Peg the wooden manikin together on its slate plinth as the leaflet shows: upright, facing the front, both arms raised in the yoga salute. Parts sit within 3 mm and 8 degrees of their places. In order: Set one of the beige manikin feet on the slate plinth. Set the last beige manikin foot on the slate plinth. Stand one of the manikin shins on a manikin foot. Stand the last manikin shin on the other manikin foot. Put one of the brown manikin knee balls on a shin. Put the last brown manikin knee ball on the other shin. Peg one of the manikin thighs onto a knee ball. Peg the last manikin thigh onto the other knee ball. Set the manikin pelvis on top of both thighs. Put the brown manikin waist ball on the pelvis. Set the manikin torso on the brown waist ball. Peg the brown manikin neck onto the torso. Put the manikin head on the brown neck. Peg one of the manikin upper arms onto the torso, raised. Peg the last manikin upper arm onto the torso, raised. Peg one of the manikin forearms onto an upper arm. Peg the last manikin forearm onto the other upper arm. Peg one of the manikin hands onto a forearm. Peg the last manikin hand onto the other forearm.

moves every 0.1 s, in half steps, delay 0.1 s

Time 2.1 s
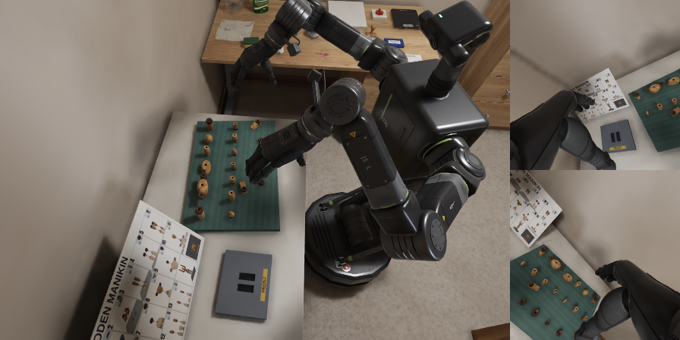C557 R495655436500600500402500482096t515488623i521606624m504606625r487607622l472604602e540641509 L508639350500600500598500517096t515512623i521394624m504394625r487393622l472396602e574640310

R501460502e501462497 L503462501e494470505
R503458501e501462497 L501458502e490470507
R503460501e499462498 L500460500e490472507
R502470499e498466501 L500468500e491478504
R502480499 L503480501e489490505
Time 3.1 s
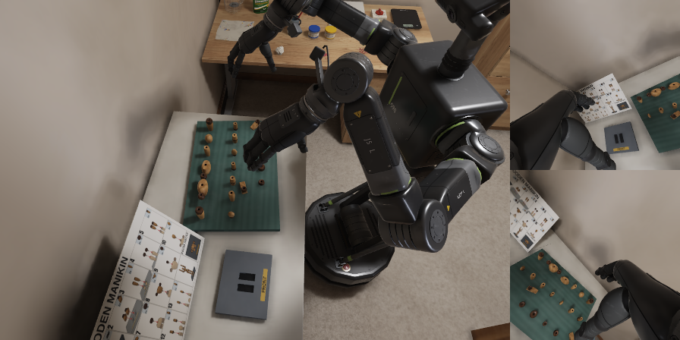C557 R494643436500600500402500482096t515488623i521606624m504606625r487607622l472604602e540628509 L507627350500600500598500518096t515512623i521394624m504394625r487393622l472396602e571632312

R503496501
L509496496500496500500
L521498487500490500500e519490484
L534496478500482500500e530482476
L541496475500474500500e538478472
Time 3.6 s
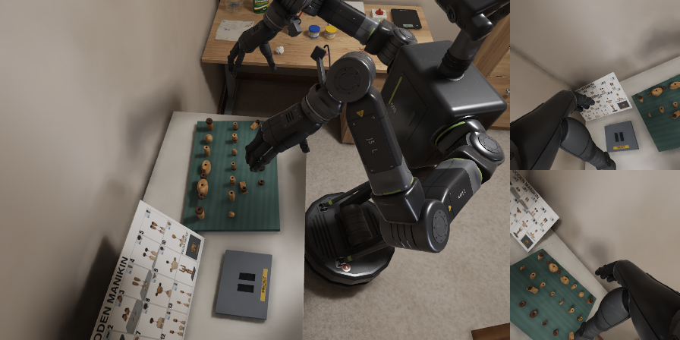C557 R494643436500600500402500482096t515488623i521606624m504606625r487607622l472604602e540628509 L509627349500600500598500521096t515512623i521394624m504394625r487393622l472396602e572631311

L541496475500468500500e536474478
L538498477500466500500e533474481
L536498478500466500500e530474485
L536496478500466500500e534468487
L537498475500468500500e540464487
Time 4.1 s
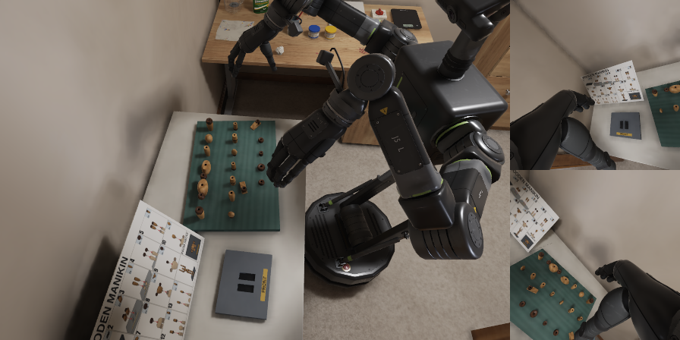C557 R494643436500600500402500482096t515488623i521606624m504606625r487607622l472604602e541628509 L518627343499600500589501546096t515512623i521394624m504394625r487393622l472396602e581625305

L539498476500470500500e543464487
L538496477500478500500e538472487
L531498482499488498500e532484488
L521498487
hold
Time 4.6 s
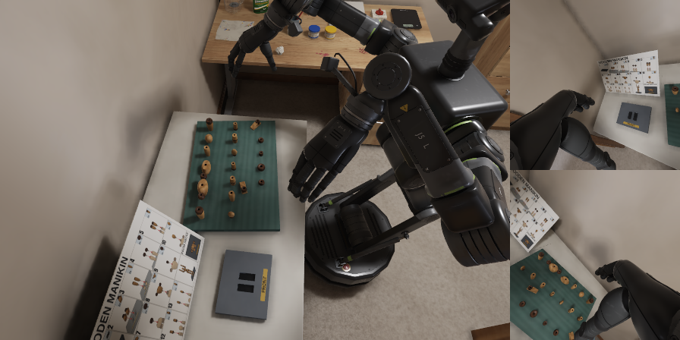C557 R494643436500600500402500482096t515488623i521606624m504606625r487607622l472604602e540628509 L527627337500600500577500564096t515512623i521394624m504394625r487393622l472396602e591618301

L503496501500500500500
L502498504
L504498503
B501501501
B504509509
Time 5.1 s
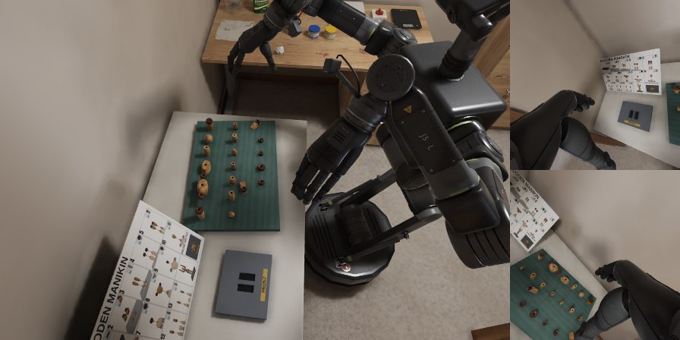C557 R494643436500600500402500482096t515488623i521606624m504606625r487607622l472604602e540628509 L528627336500600500576500564096t515512623i521394624m504394625r487393622l472396602e592618301

B510522522
B516536536
B520547547
B522553553
B523554554
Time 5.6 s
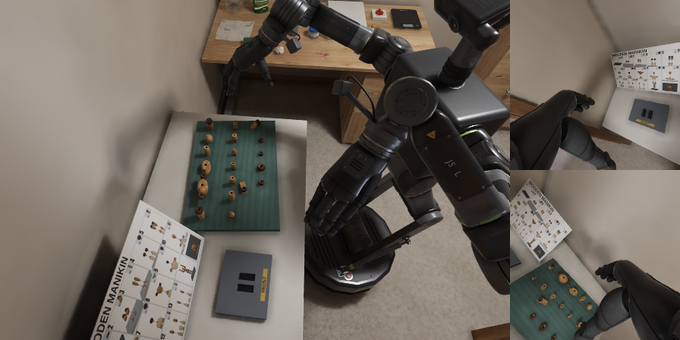C557 R491643412500600500404500474096t515488623i521606624m504606625r487607622l472604602e529628486 L533627315500600499570501571096t515512623i521394624m504394625r487393622l472396602e601618284

B521549549
B517540540
B511526527
B505512512
hold
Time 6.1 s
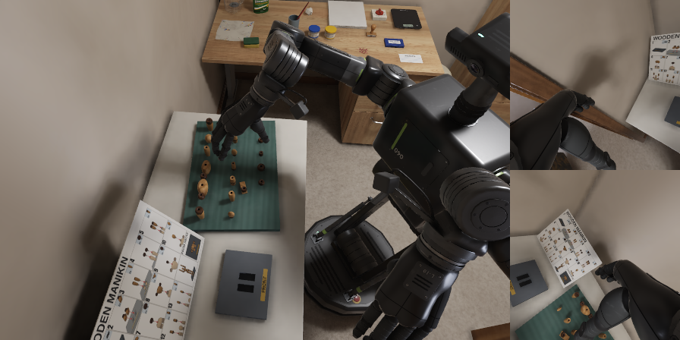C557 R489643364500600501409500459096t515488623i521606624m504606625r487607622l472604602e516628448 L546627275500600500558500581096t515512623i521394624m504394625r487393622l472396602e617617259

hold
hold
hold
hold
hold
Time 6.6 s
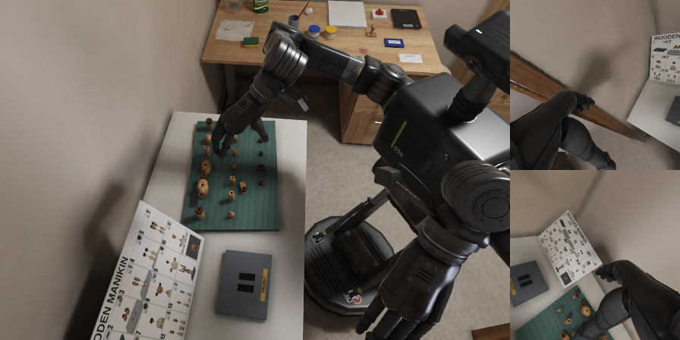C557 R489643366500600500409500458096t515488623i521606624m504606625r487607622l472604602e515628447 L546627277500600499558500581096t515512623i521394624m504394625r487393622l472396602e617618258

hold
hold
L502496508500500500500
hold
hold
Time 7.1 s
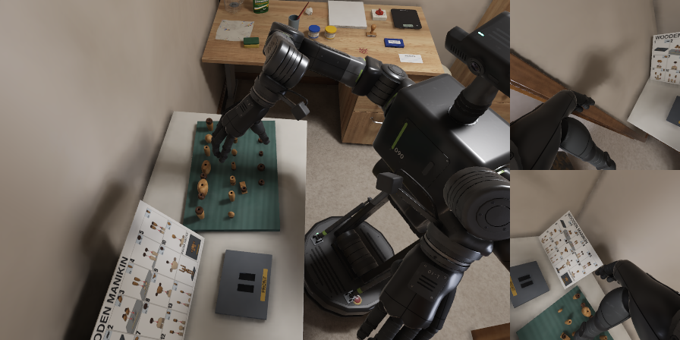C557 R489643365500600500409500458096t515488623i521606624m504606625r487607622l472604602e515628446 L546627276500600500558500581096t515512623i521394624m504394625r487393622l472396602e617618258

Ri501500500r500492501l500499501
Ri502500500m501500500r500462496l502480507
Rm502500500r502438471l505448498
Ri502500500m502500500r502449450l507439471
Rr503477453l505462452
